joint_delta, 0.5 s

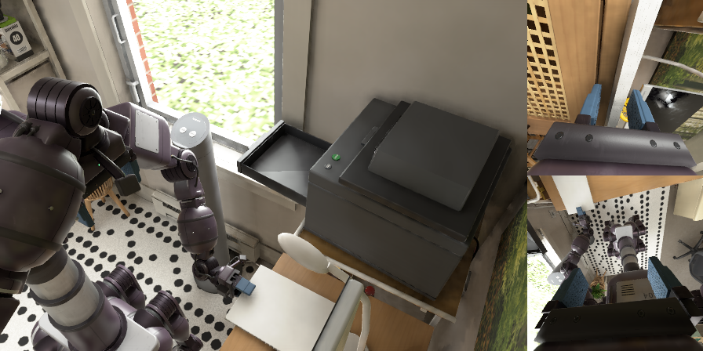R joints 103 28 -46 101 -67 114 -76, 384 59 690, 0 0 -100, 0 -100 0, 94. L joints 8 39 -63 73 -91 -59 -125, 464 308 6, 100 -1 -1, 1 0 100, 42. Torso joints 374. Camera 825 -167 1178, -36 58 -73, 86 51 -2

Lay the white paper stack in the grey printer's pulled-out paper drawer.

L500501500500500501501458
